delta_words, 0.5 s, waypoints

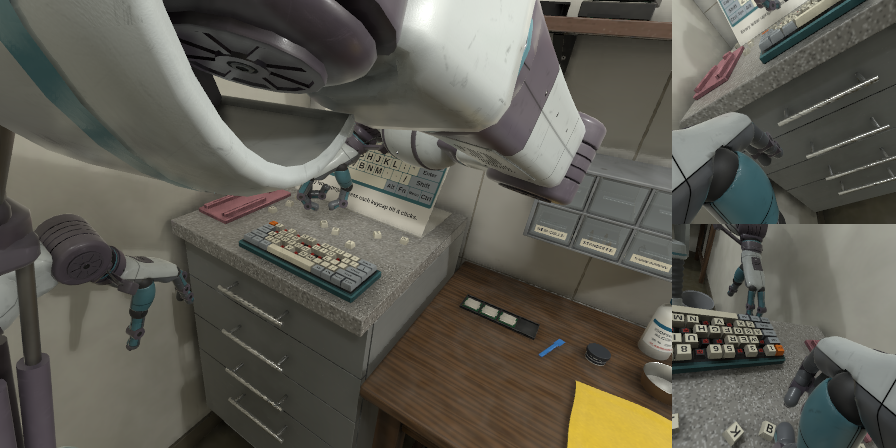R -4 419 868, -1 100 0, -99 -1 -16, 9, tips 24 37 133, 26 79 135, 9 54 92. L -314 550 602, -1 100 2, -36 2 -93, 119, tips 22 14 152, 30 -130 154, 6 -130 154. Base. Camera 1332, 3 47 88, 100 -7 0

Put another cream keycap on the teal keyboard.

R down 42 near 1 tipaway 0 close 8t500505500i501493500m500500500 L right 0t500500500m500500500 B500500500
